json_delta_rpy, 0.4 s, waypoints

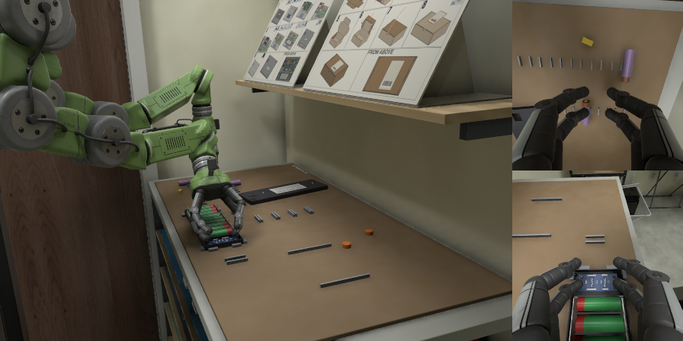R 396 -109 903, 0 -73 -69, -100 0 0, 46, tips 19 -31 147, 18 31 147, -18 31 147, -18 -32 147. L 468 345 945, 0 0 -100, -2 100 0, 25, tips 18 21 147, 18 -20 147, -18 -21 147, -18 20 147. Base. Camera 184 -1042 1279, 29 92 -25, 95 -32 -5

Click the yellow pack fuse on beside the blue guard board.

{"right": {"position": {"x": 0.4, "y": -0.2, "z": 2.3}, "rotation": {"roll": 0.1, "pitch": -0.1, "yaw": 0.0}, "grip": 0.37, "thumb": {"thumb_x": 0.0, "thumb_y": -0.4, "thumb_z": 0.0}, "index": {"index_x": 0.0, "index_y": 0.2, "index_z": -0.1}, "middle": {"middle_x": 0.0, "middle_y": -0.3, "middle_z": 0.0}, "ring": {"ring_x": 0.0, "ring_y": -0.2, "ring_z": 0.0}}, "left": {"position": {"x": -0.4, "y": 0.1, "z": 0.0}, "rotation": {"roll": 0.0, "pitch": 0.0, "yaw": 0.2}, "thumb": {"thumb_x": 0.0, "thumb_y": -0.6, "thumb_z": 0.0}, "index": {"index_x": 0.0, "index_y": 0.3, "index_z": -0.1}, "middle": {"middle_x": 0.0, "middle_y": 1.6, "middle_z": -0.5}, "ring": {"ring_x": 0.0, "ring_y": -1.1, "ring_z": -0.5}}, "base": {"forward": -0.2, "left": 0.0, "turn_left": 0.0}}
